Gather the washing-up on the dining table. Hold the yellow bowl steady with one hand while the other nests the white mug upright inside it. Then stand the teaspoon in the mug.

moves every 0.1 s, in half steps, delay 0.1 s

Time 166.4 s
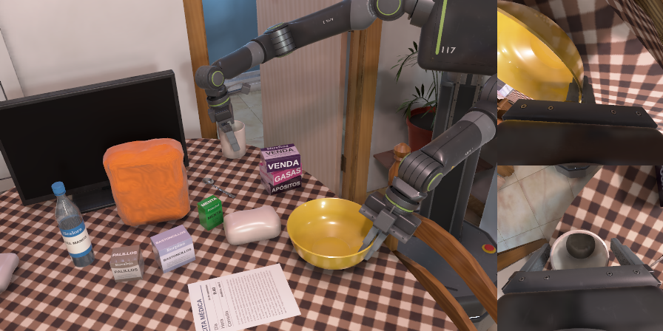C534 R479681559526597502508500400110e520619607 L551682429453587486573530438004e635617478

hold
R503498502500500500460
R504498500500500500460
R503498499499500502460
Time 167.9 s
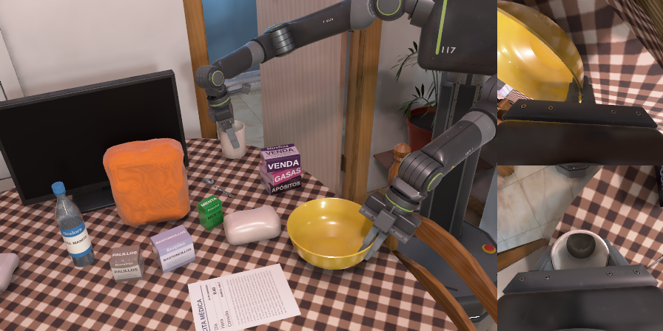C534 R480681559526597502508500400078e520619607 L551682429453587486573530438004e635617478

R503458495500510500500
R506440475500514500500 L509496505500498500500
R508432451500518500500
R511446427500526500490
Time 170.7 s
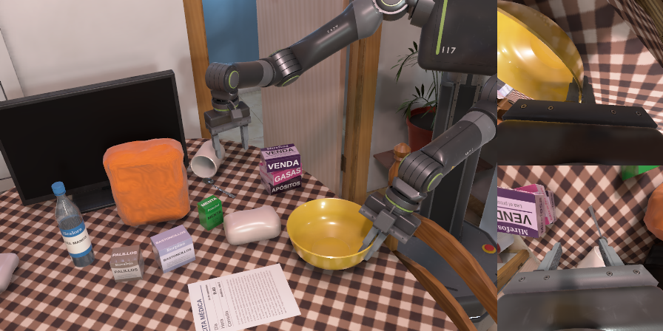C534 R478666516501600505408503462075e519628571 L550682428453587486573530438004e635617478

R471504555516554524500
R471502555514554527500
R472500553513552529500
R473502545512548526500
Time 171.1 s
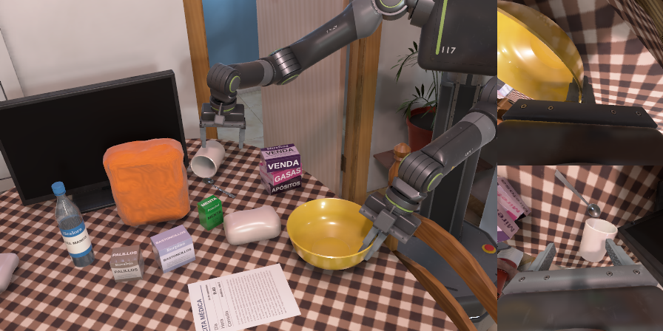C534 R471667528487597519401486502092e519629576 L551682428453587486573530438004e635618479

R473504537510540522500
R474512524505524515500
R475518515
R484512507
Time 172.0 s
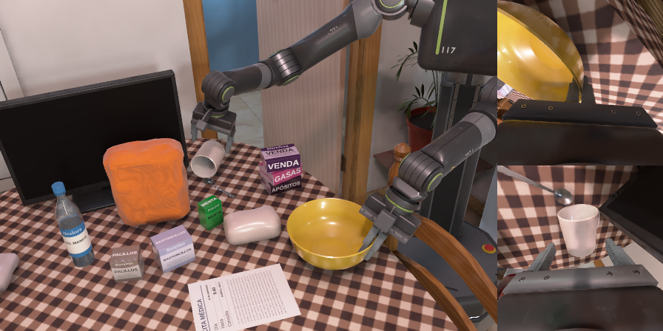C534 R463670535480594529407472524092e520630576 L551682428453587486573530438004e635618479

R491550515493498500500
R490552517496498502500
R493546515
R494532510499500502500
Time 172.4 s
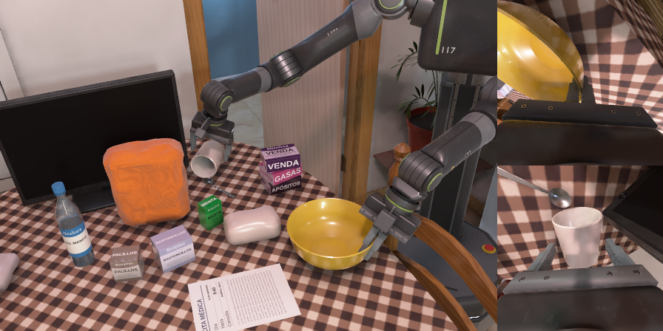C534 R460681538479595525407473525092e521633579 L551682428453587486573530438004e635618479

R499516506
hold
hold
R502496501500500500460
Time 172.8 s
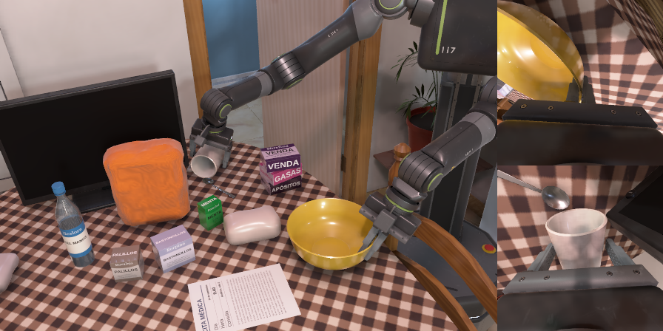C534 R459686539479595525407473525092e522634579 L551682428453587486573530438004e635618479

R502498501500500500460
R504498500500500500460
R504496500
R503496502500500500460
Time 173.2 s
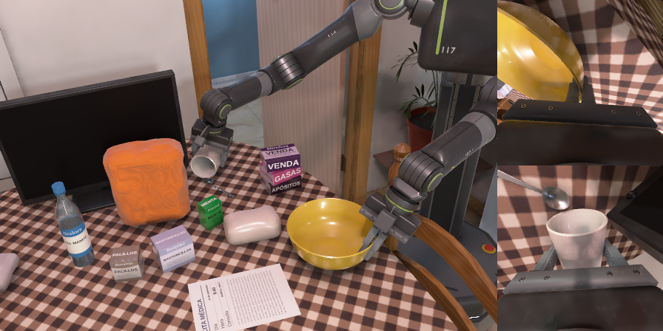C534 R459686539479595525407473525077e522634579 L551682428453587486573530438004e635618479

R502496501500500500490
R502496501499500502490
R503496502499500502490
hold
hold
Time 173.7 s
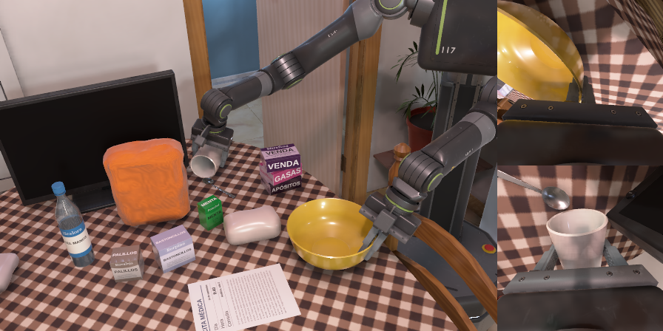C534 R459686539478595524407472525077e522634579 L551682428453587486573530438004e635618479

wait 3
R513492506
R525488508
R533480511
R536476510498500499500
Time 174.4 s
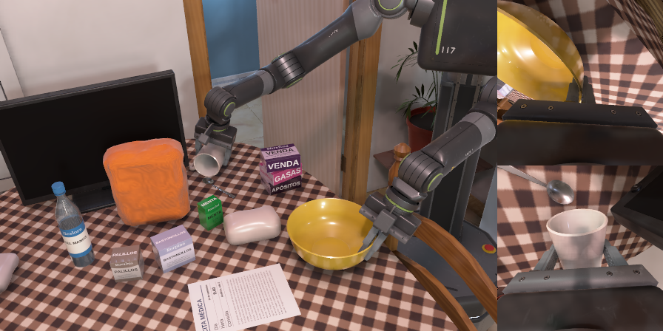C534 R462685540478595524407472525077e523635582 L551682428453587486573530438004e635618479

R532478505488494497500
R524482498475488494500
R518484497469486493500
R516484493466486494500
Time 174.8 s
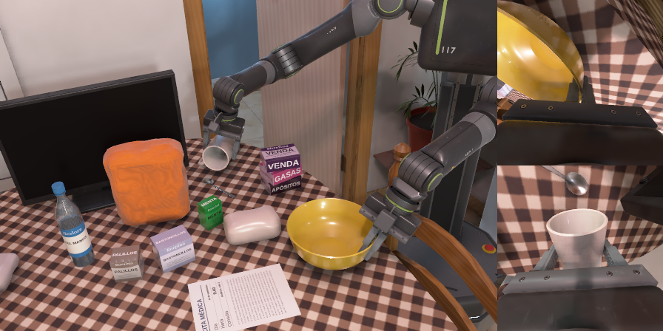C534 R468681541480597511405478522077e522632593 L551682428453587486573530438004e635618479

R517482491465486493500
R517480491465486493500
R516480493464484494500
R516480493464484494500
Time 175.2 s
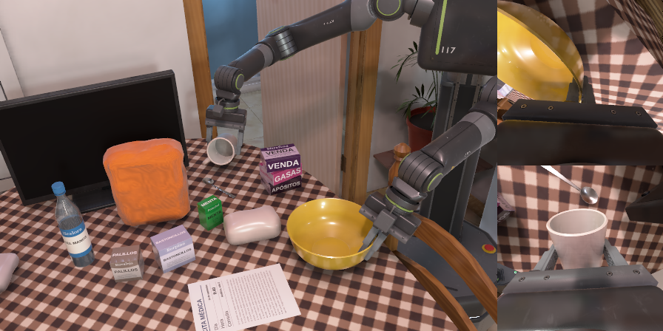C534 R471679539485598484402488516077e521622607 L551682429453587486573530438004e635618479

R516482493465484495500
R516484493465484495500
R518486494465486493500
R516486496465486493500
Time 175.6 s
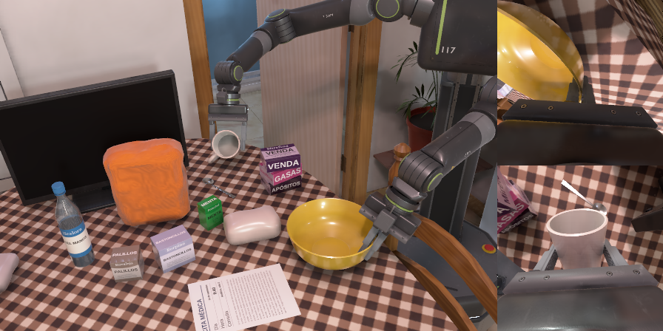C534 R475676537493591458400496506077e521612618 L551682429453587486573530438004e635618479

R516490496465484495500
R515492498465484495500
R515494498464486494500
R517496499464486494500
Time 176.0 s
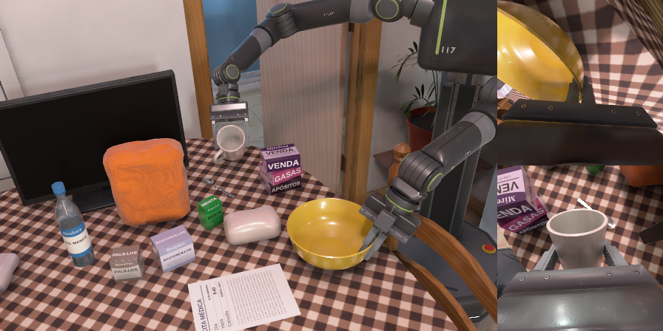C534 R478675536504577436400501495077e523609623 L551682429453587486573530438004e635618479

R518498501466486494500
R518500501466486494500
R519500500465484495500
R518500501465484495500
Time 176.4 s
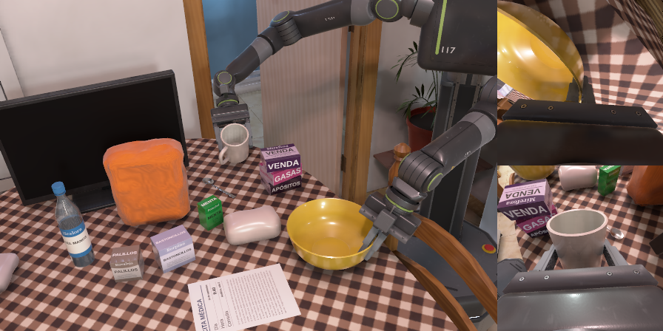C534 R481676536515557419401503483077e526616624 L551682429453587486573530438004e635618479

R516500500466484494500
R516500500466484494500
R515498502466486494500
R514498504471488494500
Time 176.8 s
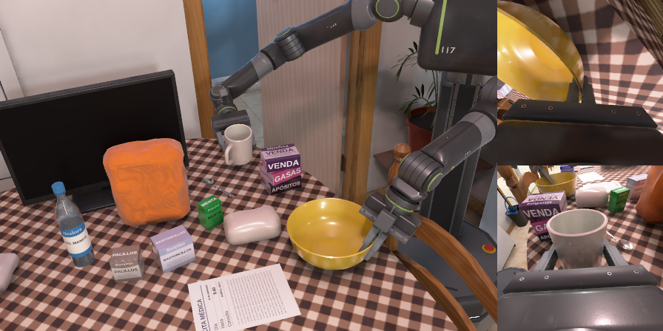C534 R484676536528534410404502471077e529627618 L551682429453587486573530438004e635618479

R514508504481492496500
R514516504
R510512503
R505502503499500502500
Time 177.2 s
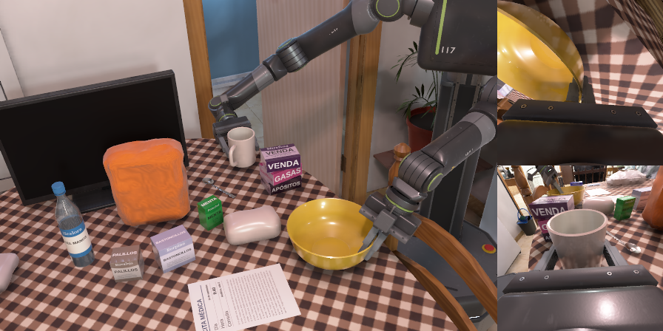C534 R486679537533523408406501466077e530634612 L551682428453587486573530438004e635618479

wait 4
R503494499
hold
hold
hold
R504502500
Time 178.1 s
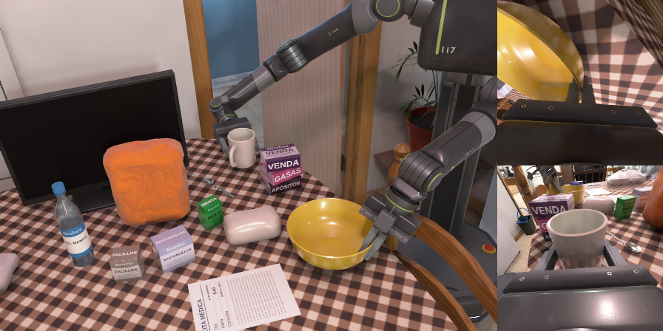C534 R486680537533522408406500466077e530635611 L551682429453587486573530438004e635618479

R504508500
R504510500
R503510502500500500527
R503506502
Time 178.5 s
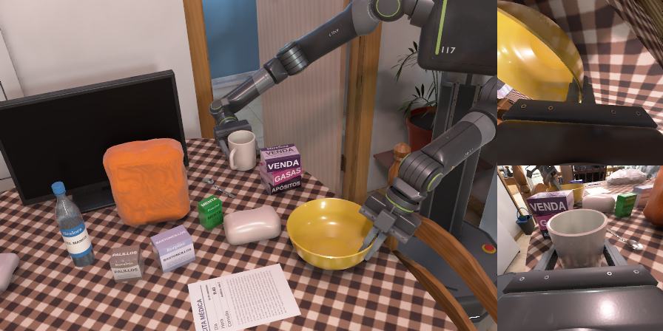C534 R486682537533522408406500466077e530636610 L551682428453587486573530438004e635618479

hold
hold
hold
hold
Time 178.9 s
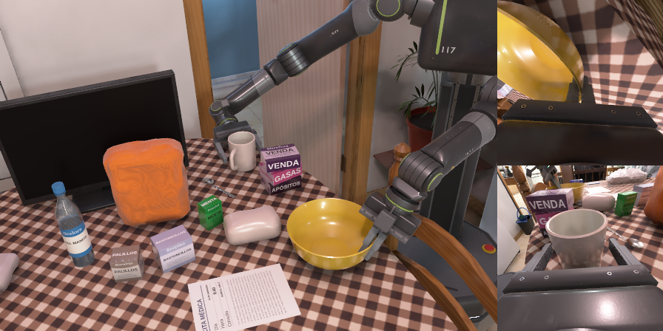C534 R486683537533522408406500466104e530637609 L551682429453587486573530438004e635618479

R504498500502500501500
R504496500508502502500
R503494499517504506500
R503494499526504507500
R503494499533504508500
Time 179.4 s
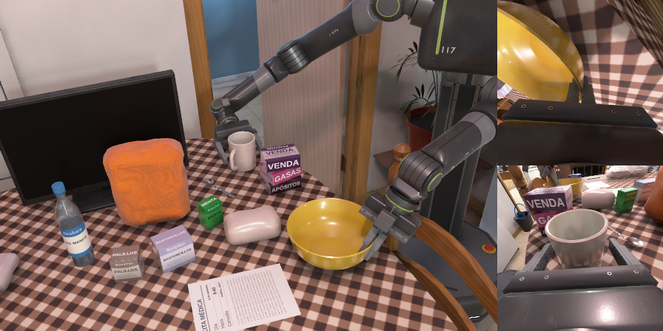C534 R486683536531529409405500468104e530634612 L551682429453587486573530438004e635618479

R501494498534506509500
R501494498535506512500
R503494499535506512500
R503492499536508510500
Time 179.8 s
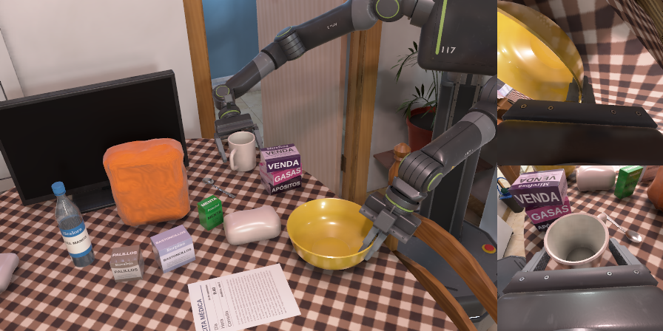C534 R486682536525553419404502472104e529625620 L551682429453587486573530438004e635618479

R502492501536508510500
R502492501536506510500
R503492502534506509500
R503490502533506508500
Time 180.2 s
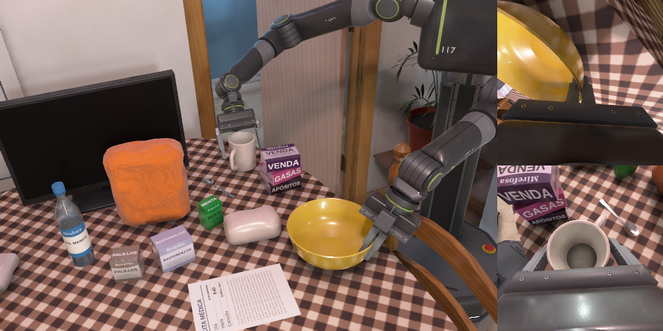C534 R486681536516575435403501477104e526617622 L551682429453587486573530438004e635618479

R501492503528504508500
R501492503522504506500
R502494504512504503500
hold
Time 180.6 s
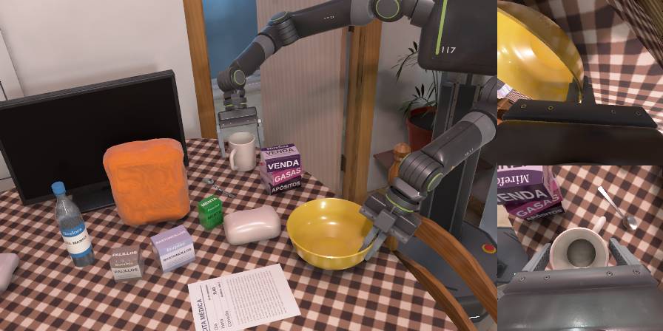C534 R486680536509587452402500481104e523615620 L551682429453587486573530438004e635618479

R503498502502500501500
hold
hold
hold
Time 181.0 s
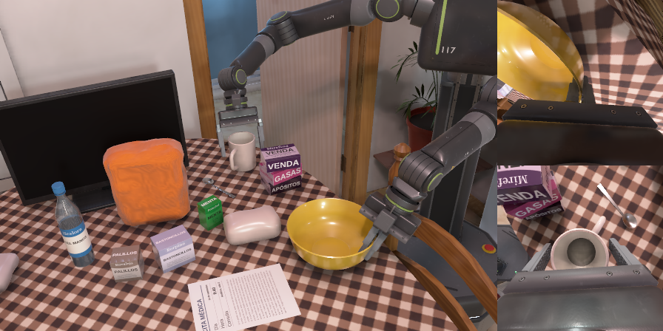C534 R486680536508589454402500482104e523614619 L551682429453587486573530438004e635618479

hold
R503498502
R503500502
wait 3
R503496502500500500460
R503496502500500500460
R503498502500500500460
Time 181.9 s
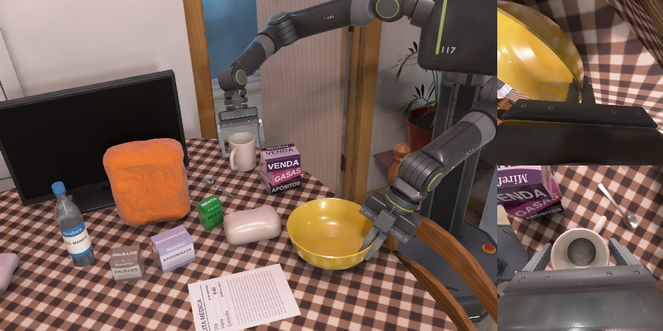C534 R486680536509588454402500482104e523615619 L551682429453587486573530438004e635618479

hold
hold
R502496501500500500460
R502496501500500500460
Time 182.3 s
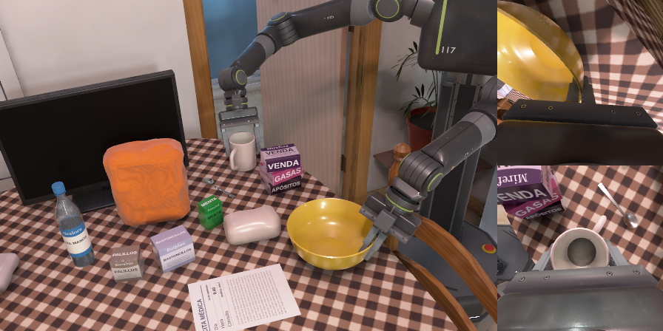C534 R486680536509588454402500482079e523615619 L551682429453587486573530438004e635618479

R502496501499500502490
R502496501499500502490
R503496502500500500490
hold
hold
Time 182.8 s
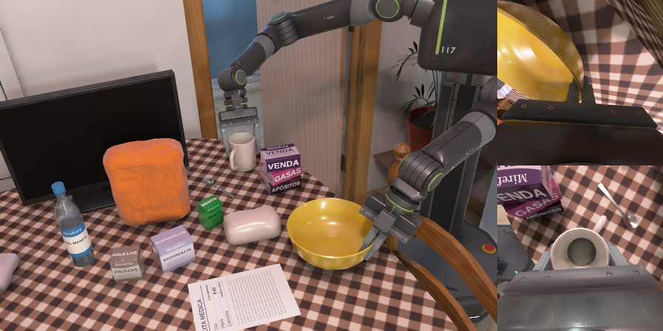C534 R486680536509588454402501482079e523615619 L551682429453587486573530438004e635618479

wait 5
R502494501
hold
hold
hold
R504476500499496502500
R505454496499492502500
R505434477500486500500
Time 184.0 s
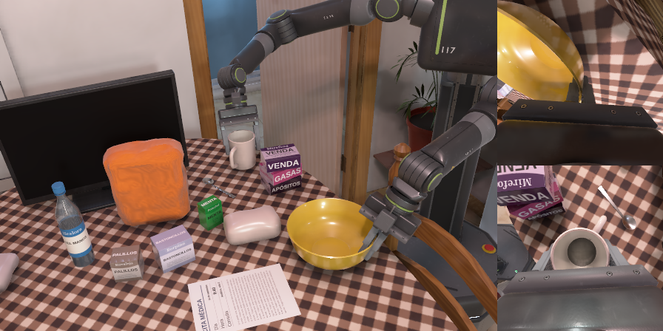C534 R486677536510588454402500480079e523613620 L551682428453587486573530438004e635618478

R505424454500482500500
R506430429500480500500
R508444414500478500500
R510454403499478502500
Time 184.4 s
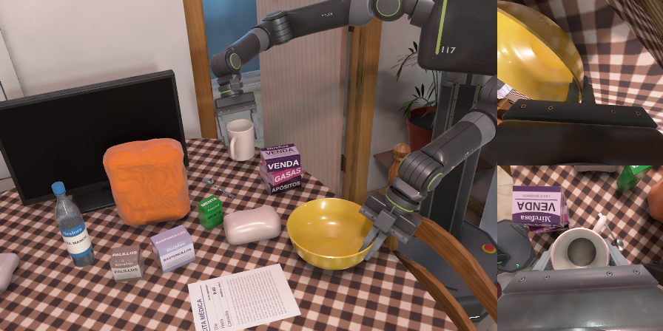C534 R486663524516588456406501466079e519611612 L551682429453587486573530438004e635618479

R512460400499480502500
R522466399498482499500
R530470399498484499500
R538476402499486502500
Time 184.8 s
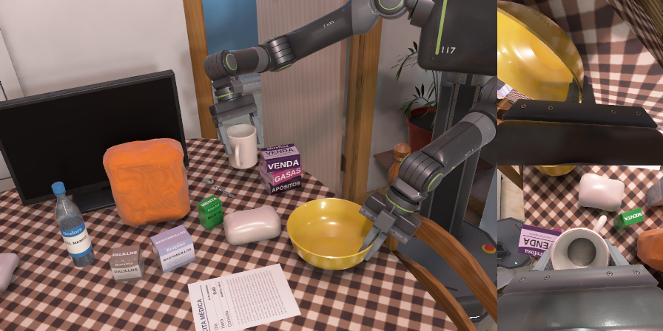C534 R489656502523588459412501452079e517623587 L551682428453587486572530438004e635618479

R545480403499488502500
R550484406499490502500
R553486408499488502500
R560490412500488500500
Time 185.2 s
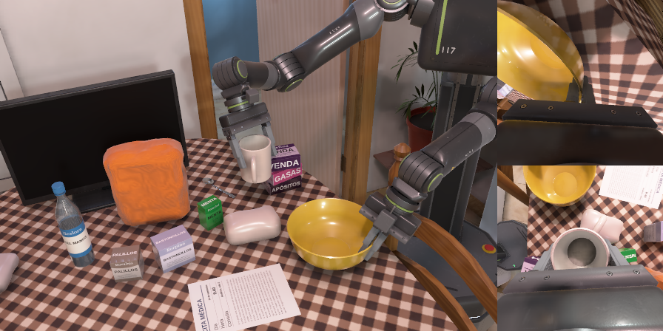C534 R499653480526588461417500445079e520629563 L551682428453587486572530438004e635618479

R568494415500490500500
R575496422497490501500
R580498429497490501500
R584502434500490500500
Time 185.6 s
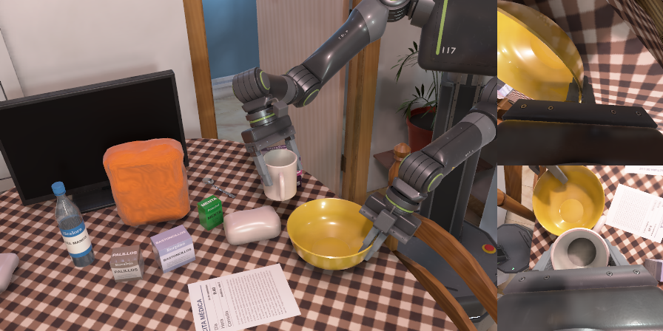C534 R514653462529588463422500438079e529632544 L551682428453587486572530438004e635618479

R588506436500488500500
R587516438500488500500
R579528443500488500500
R561552457
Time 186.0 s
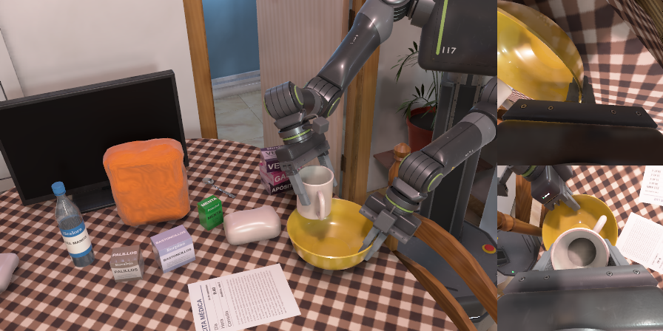C534 R532656447532589467428501431079e540635529 L551682428453587486572530438004e635618479

R540570473497498501500
R521566489
R507548500
R501524503
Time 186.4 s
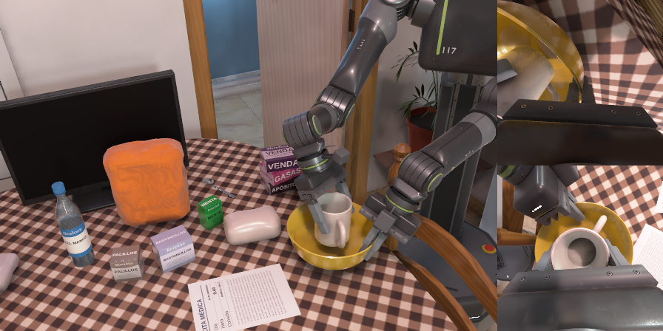C534 R539670442533588467429500429079e549639525 L551682428453587486572530438004e635618479

hold
hold
hold
R503502502
R503510502
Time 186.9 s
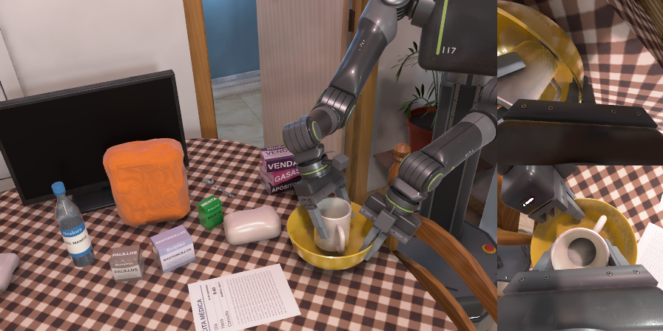C534 R539673442533588467429500429079e550641526 L551682428453587486573530438004e635618479

R503516502
R502518501
R502514501
R502512501500500500516
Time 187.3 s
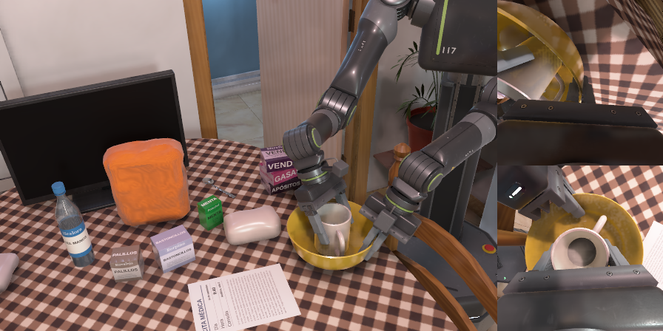C534 R539677442533588467429500429079e551641526 L551682428453587486573530438004e635618479

R502506501
hold
hold
R502498504
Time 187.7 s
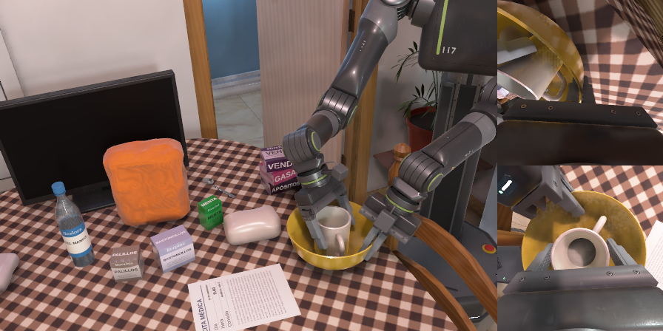C534 R539678441533588467429500429095e551642526 L551682428453587486572530438004e635618479

hold
hold
hold
R500480504
R495458509
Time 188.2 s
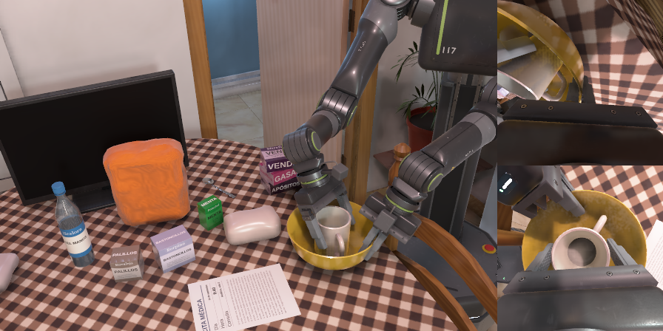C534 R539678442533588467429500429095e551642526 L551682428453587486572530438004e635618479

R484438518
R471430532502500501460
R451446550508500507460
R436470567512500512460
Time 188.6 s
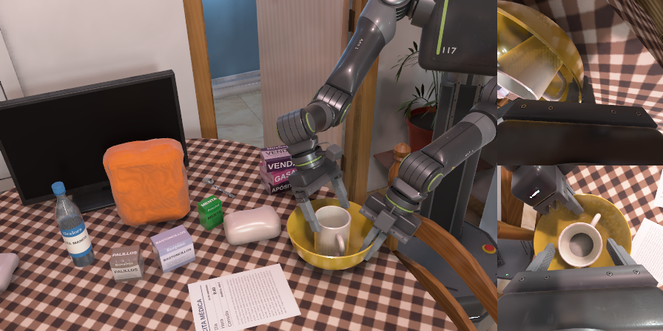C534 R535667446533589467429500430095e546639528 L551682428453587486572530438004e635618479

R428490576513500513500
R427502578513498513460
R426508577513498513460
R426510577513500513460
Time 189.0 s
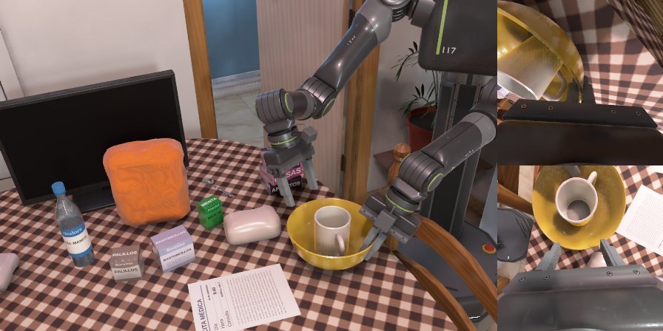C534 R519664461524594475429500429065e537637536 L551682428453587486573530438004e635618479

R425508578513500513473
R425508578513500513500
R426508577514500515500
R426506577514500515500
